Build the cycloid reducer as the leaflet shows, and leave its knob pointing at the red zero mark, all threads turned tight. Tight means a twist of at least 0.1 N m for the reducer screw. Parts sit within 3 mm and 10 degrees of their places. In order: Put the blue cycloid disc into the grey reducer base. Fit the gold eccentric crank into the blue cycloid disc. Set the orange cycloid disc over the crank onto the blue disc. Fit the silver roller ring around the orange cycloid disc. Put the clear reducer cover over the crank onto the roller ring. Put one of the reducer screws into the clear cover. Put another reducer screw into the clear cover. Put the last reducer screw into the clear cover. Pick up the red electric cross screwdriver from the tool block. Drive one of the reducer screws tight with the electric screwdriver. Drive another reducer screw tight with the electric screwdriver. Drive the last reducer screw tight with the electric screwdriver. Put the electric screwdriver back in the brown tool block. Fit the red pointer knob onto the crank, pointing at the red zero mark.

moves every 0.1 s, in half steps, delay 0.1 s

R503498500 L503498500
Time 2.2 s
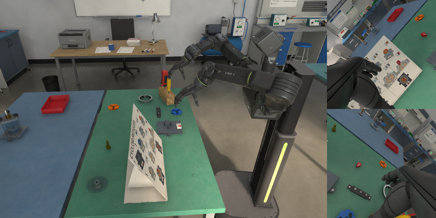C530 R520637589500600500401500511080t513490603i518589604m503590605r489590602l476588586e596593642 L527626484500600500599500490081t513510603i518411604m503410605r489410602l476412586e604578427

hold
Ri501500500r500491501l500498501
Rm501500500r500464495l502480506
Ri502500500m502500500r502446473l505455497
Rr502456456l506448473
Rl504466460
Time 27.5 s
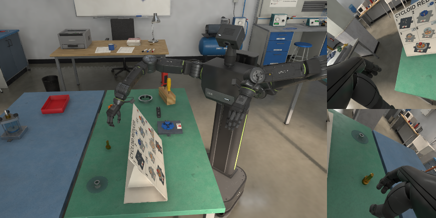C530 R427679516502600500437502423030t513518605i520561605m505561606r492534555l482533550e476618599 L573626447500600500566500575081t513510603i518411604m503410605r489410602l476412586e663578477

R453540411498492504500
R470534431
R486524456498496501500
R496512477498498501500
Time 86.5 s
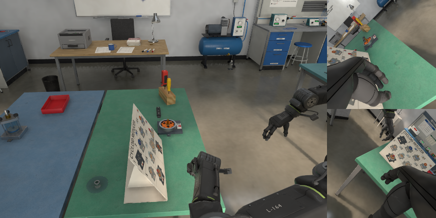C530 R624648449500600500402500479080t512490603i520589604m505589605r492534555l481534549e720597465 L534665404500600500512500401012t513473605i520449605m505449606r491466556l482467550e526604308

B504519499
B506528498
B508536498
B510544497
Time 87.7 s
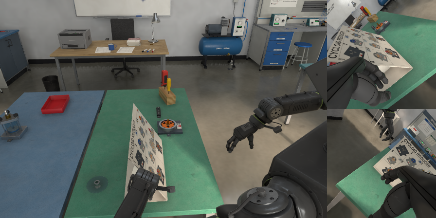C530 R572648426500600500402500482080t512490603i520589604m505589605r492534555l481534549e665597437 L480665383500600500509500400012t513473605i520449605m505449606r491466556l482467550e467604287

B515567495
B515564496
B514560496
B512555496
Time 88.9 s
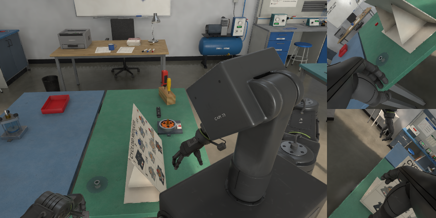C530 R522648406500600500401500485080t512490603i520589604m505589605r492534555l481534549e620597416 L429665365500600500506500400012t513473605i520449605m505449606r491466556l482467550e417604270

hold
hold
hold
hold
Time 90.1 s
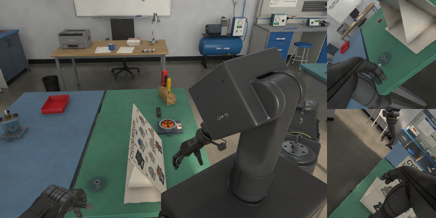C530 R523648406500600500401500485080t512490603i520589604m505589605r492534555l481534549e619597416 L427669376501600499515499401037t512486605i520435605m505435606r491466556l482467550e415610284

L472530624501472502500
L474532626501472502500e516538626
L474532626501472502500
L472534624503472503500
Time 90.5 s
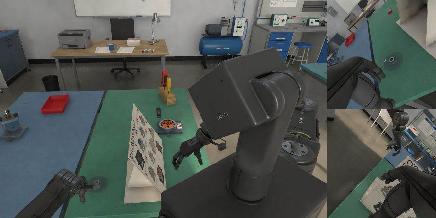C530 R523648406500600500401500485080t512490603i520589604m505589605r492534555l481534549e619597416 L422675396501600499530499405042t512488605i520433605m505433606r491466556l482467550e417617303

L472540624503470503500
L473544619503470503500
L476550610503472503500
L477554596501474502500
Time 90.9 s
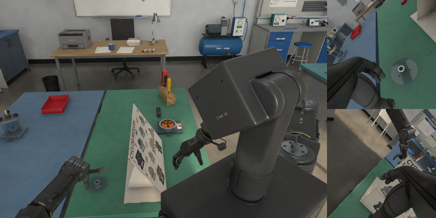C530 R523648406500600500401500485080t512490603i520589604m505589605r492534555l481534549e619597416 L418681416501600499545499411042t512488605i520433605m505433606r491466556l482467550e425622323

L483552575501478502500
L489546552500484503500
L495532528501490504500
hold
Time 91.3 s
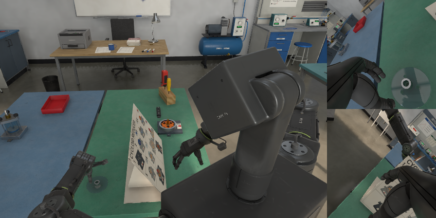C530 R523648406500600500401500485080t512490603i520589604m505589605r492534555l481534549e620597416 L415689428501600499554499416042t512488605i520433605m505433606r491466556l482467550e435626337

hold
hold
hold
hold
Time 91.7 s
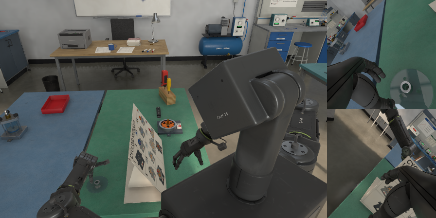C530 R523648406500600500401500485080t512490603i520589604m505589605r492534555l481534549e620597416 L415691429500600500556500417042t512488605i520433605m505433606r491466556l482467550e435626337

L510512505
L519528510
L529540515
L533544517
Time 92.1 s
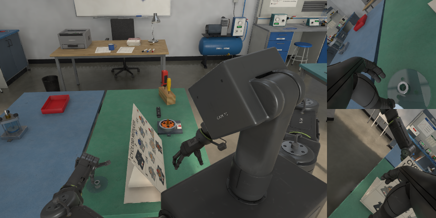C530 R523648406500600500401500485080t512490603i520589604m505589605r492534555l481534549e620597416 L416694430500600500556500417042t512488605i520433605m505433606r491466556l482467550e437627338

L527540513
L517536507
L508532501
L504526499
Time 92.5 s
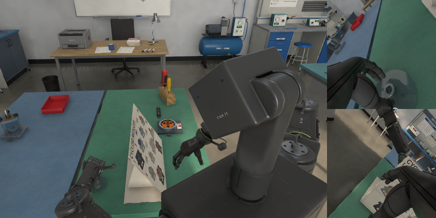C530 R523648406500600500401500485080t512490603i520589604m505589605r492534555l481534549e620597416 L420701433500600500556500417042t512488605i520433605m505433606r491466556l482467550e444630343

L502518496
hold
hold
Lt500496500i500503500m500503500
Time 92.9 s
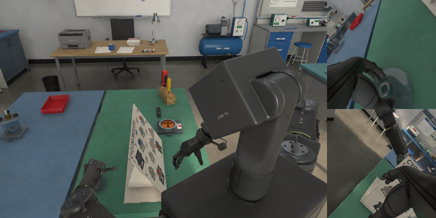C530 R523648406500600500401500485080t512490603i520589604m505589605r492534555l481534549e620597416 L420703433500600500556500417042t512488605i520433605m505433605r491466556l482467550e446631344

Lt500494500i500505500m500505500
L500502497
Lt500494500i500505500m500505500
Li500505500m500505500
Lt500494500i500505500m500505500
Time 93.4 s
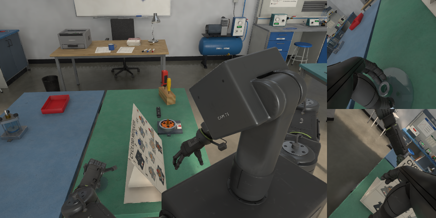C530 R523648406500600500401500485080t512490603i520589604m505589605r492534555l481534549e619597416 L420703433500600500556500417034t512485605i520439605m505439605r491466556l482467550e446631345

Li500505500m500505500
Lt500493499i500505500m500505500
Lt500493499i500505500m500505500
Lt500492499i500505500m500505500
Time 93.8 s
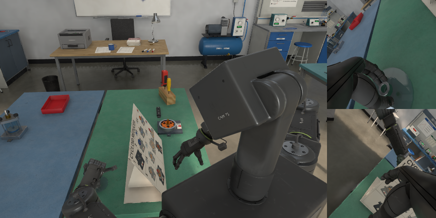C530 R523648406500600500401500485080t512490603i520589604m505589605r492534555l481534549e619597416 L420703433500600499556500417025t512482605i520445605m505445605r491466556l482467550e446631345

Li499500500m501500500
Lt501495499i500502499m500501499r500500499
Lt501491498i499503499m500503498r500500497l500500498
Lt501492498
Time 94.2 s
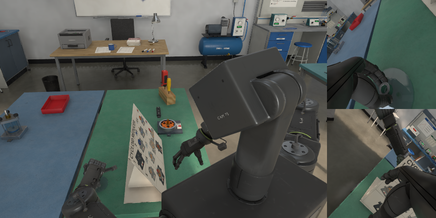C530 R523648406500600500401500485080t512490603i520589604m505589605r492534555l481534549e619597416 L420703433500600500556500417021t512479604i520446605m505446605r491466555l482467549e446631345

Li499505499m500505499
Lr500500498l500500498
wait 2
L501490492i500503499m500503499r500500498l501499498
L501478486e470490481
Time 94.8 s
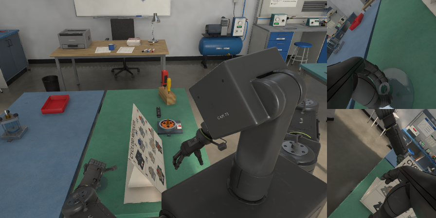C530 R523648406500600500401500485080t512490603i520589604m505589605r492534555l481534549e619597416 L420703433500600500556500417020t512480604i520447605m505447605r492466552l482467546e446631345

L501462470e446486456
L502450448502502499500r500499498l500499499e424482433
L510442423502504499500
L521438402500506497500
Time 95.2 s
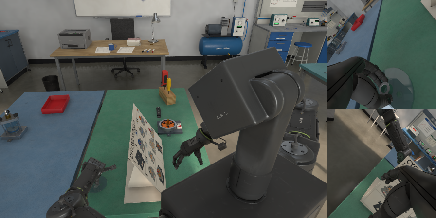C530 R523648406500600500401500485080t512490603i520589604m505589605r492534555l481534549e620597416 L421697427499600500555501417020t512479604i520447605m505447606r492466549l482465544e435629335

L539438392499508498500
L555442389499508498500
L570450392499508498500
L583458397499506498500e466488421
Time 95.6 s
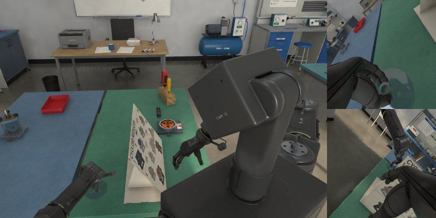C530 R523648406500600500401500485080t512490603i520589604m505589605r492534555l481534549e620597416 L428688411499600501552501414020t512479604i520447605m505447606r492465549l482465544e424627318

L595464405499506498500e476492436
L604470413499506498500e485496452
L612476419499508498500
L619478426499508498500
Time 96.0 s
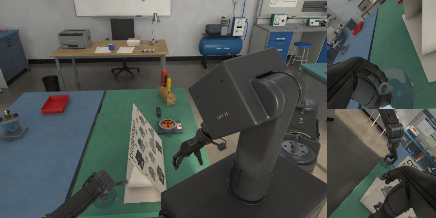C530 R523648406500600500401500485080t512490603i520589604m505589605r492534555l481534549e619597416 L444683396499600501549501413020t512479604i520447605m505447606r492465549l482465544e421626308

L623480434499508498500
L628482443499508498500
L634482453499508498500e508486559
L638482460499508498500e503416619
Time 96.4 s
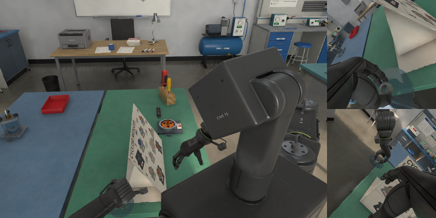C530 R523648406500600500401500485080t512490603i520589604m505589605r492534555l481534549e619597416 L461680388500600501546501411020t512479604i520447605m505447606r492465549l482465544e423629308

L638480468e514352675
L630480473497506500500e548324699
L619480479e584332692
L606480485497504503500e609364663
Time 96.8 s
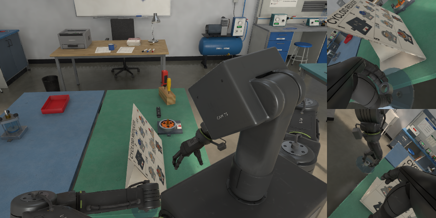C530 R523648406500600500401500485080t512490603i520589604m505589605r492534555l481534549e619597416 L486677383501600501542501409020t512479604i520447605m505447606r492465549l482465544e428607338

L590482491497504503500e604400624
L571484494e588434583
L544490496498502501500e557460548
hold
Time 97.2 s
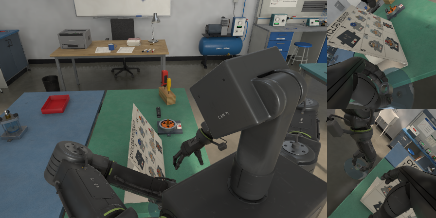C530 R523648406500600500401500485080t512490603i520589604m505589605r492534555l481534549e619597416 L499675383500600500540500408020t512479604i520447605m505447606r492465549l482465544e443594354

Lm500504498r500499499
hold
hold
hold
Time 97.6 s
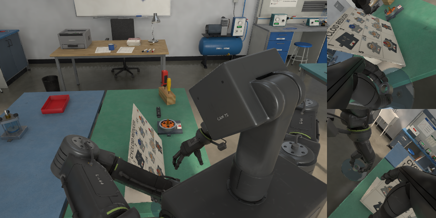C530 R523648406500600500401500485080t512490603i520589604m505589605r492534555l481534549e619597416 L500675383500600500540500408020t512479604i520447605m505447605r492465548l482465544e444593355

B499498502
L500498497 B497494506
B495487513
B492479521
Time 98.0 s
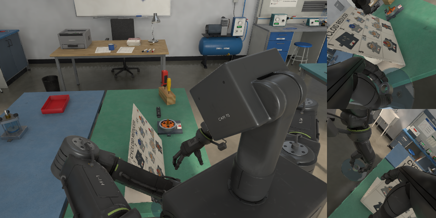C530 R523648406500600500401500483080t512490603i520589604m505589605r492534555l481534549e620597418 L501675382500600500542500409020t512479604i520447605m506447605r492465548l482465544e446593354

B489472528
B487466535
B485459541
B483453546
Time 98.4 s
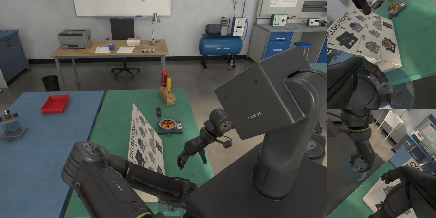C530 R529648407500600500404500473080t512490603i520589604m505589605r492534555l481534549e624597428 L508674381500600500550500414020t512479604i520447605m506447605r492465548l482465544e456593348

B481448551
B480444556
B478440560
B477437563
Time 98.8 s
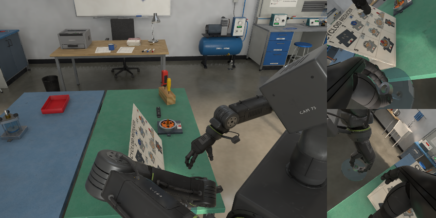C530 R537648410500600500409500458080t512490603i520589604m505589605r492534555l481534549e627597446 L521675381500600500563500423020t512479604i520447605m506447605r492465548l482465544e475593340

B477434566
B477433567
B477432568
B477432567
